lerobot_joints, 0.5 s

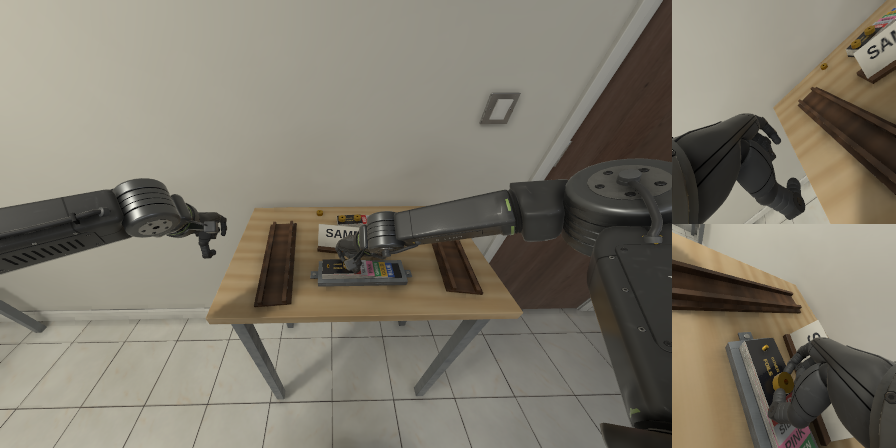R joints 107 30 -123 107 -117 39 -119, 528 -42 41, -2 -2 -100, 84 55 -3, 11, tips 14 23 90, 15 56 91, 5 37 55, -8 33 50, -18 33 45. L joints 116 66 -116 118 66 -61 60, 521 263 133, 0 0 -100, -100 0 0, 33, tips 13 -8 91, 13 -70 93, 6 -37 62, -9 -34 56, -18 -32 49. Torso joints 676. Base. Camera 140 -1 506, 77 -2 -64, -2 -100 0
{"right_j1.pos": 106.8, "right_j2.pos": 29.6, "right_j3.pos": -123.1, "right_j4.pos": 106.9, "right_j5.pos": -117.3, "right_j6.pos": 38.7, "right_j7.pos": -118.9, "right_grip.pos": 13, "right_thumb_x.pos": 13.6, "right_thumb_y.pos": 22.8, "right_thumb_z.pos": 90.3, "right_index_x.pos": 14.6, "right_index_y.pos": 55.8, "right_index_z.pos": 91.4, "right_middle_x.pos": 5.2, "right_middle_y.pos": 36.7, "right_middle_z.pos": 55.1, "right_ring_x.pos": -7.9, "right_ring_y.pos": 33.5, "right_ring_z.pos": 50.1, "right_little_x.pos": -17.6, "right_little_y.pos": 33.1, "right_little_z.pos": 44.8, "left_j1.pos": 116.1, "left_j2.pos": 65.6, "left_j3.pos": -116.1, "left_j4.pos": 118.4, "left_j5.pos": 66.4, "left_j6.pos": -61.0, "left_j7.pos": 60.0, "left_grip.pos": 41, "left_thumb_x.pos": 13.0, "left_thumb_y.pos": -8.2, "left_thumb_z.pos": 91.3, "left_index_x.pos": 13.2, "left_index_y.pos": -70.4, "left_index_z.pos": 92.7, "left_middle_x.pos": 5.6, "left_middle_y.pos": -36.9, "left_middle_z.pos": 61.8, "left_ring_x.pos": -8.5, "left_ring_y.pos": -33.6, "left_ring_z.pos": 55.6, "left_little_x.pos": -17.7, "left_little_y.pos": -32.3, "left_little_z.pos": 49.5, "t1.pos": 675.8, "forward.pos": 0.0, "left.pos": 0.0, "turn_left.pos": 0.0}

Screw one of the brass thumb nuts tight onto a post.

{"right_j1.pos": 106.2, "right_j2.pos": 11.6, "right_j3.pos": -121.5, "right_j4.pos": 99.8, "right_j5.pos": -111.2, "right_j6.pos": 79.3, "right_j7.pos": -54.5, "right_grip.pos": 0, "right_thumb_x.pos": 14.5, "right_thumb_y.pos": 28.4, "right_thumb_z.pos": 88.4, "right_index_x.pos": 15.8, "right_index_y.pos": 47.8, "right_index_z.pos": 88.9, "right_middle_x.pos": 5.2, "right_middle_y.pos": 37.7, "right_middle_z.pos": 52.8, "right_ring_x.pos": -7.9, "right_ring_y.pos": 34.5, "right_ring_z.pos": 47.7, "right_little_x.pos": -17.2, "right_little_y.pos": 33.3, "right_little_z.pos": 44.1, "left_j1.pos": 116.1, "left_j2.pos": 65.6, "left_j3.pos": -116.2, "left_j4.pos": 118.4, "left_j5.pos": 66.3, "left_j6.pos": -60.9, "left_j7.pos": 60.0, "left_grip.pos": 41, "left_thumb_x.pos": 13.0, "left_thumb_y.pos": -8.0, "left_thumb_z.pos": 91.2, "left_index_x.pos": 13.3, "left_index_y.pos": -70.4, "left_index_z.pos": 92.8, "left_middle_x.pos": 5.6, "left_middle_y.pos": -36.9, "left_middle_z.pos": 61.9, "left_ring_x.pos": -8.6, "left_ring_y.pos": -33.5, "left_ring_z.pos": 55.6, "left_little_x.pos": -17.1, "left_little_y.pos": -32.3, "left_little_z.pos": 48.6, "t1.pos": 676.1, "forward.pos": 0.0, "left.pos": 0.0, "turn_left.pos": 0.0}
